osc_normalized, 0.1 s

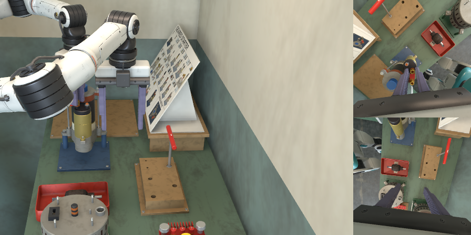R 408 -346 289, 0 -1 -100, 90 -43 1, 80. L 405 -60 235, 0 0 -100, -85 -52 0, 23. Base. Camera -68 -1226 846, 52 71 -47, 82 -56 7

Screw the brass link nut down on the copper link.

[0.000, 0.000, 0.000, 0.000, 0.000, 0.000, -0.25, 0.000, 0.000, 0.000, -0.001, 0.001, 0.352, 0.64, 0.000, 0.000, 0.000]
